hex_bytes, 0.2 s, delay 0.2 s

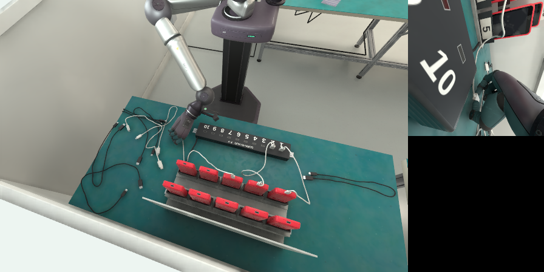R -178 753 386, -66 75 6, -20 -9 -97, 4, tips 16 33 106, 18 60 108, 7 43 66, -10 40 59, -21 40 53. Base. Camera 754, -5 89 45, 100 6 0

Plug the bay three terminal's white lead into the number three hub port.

7A680B79B800800800FF0800800800800800800800800800800800800800800800800800800
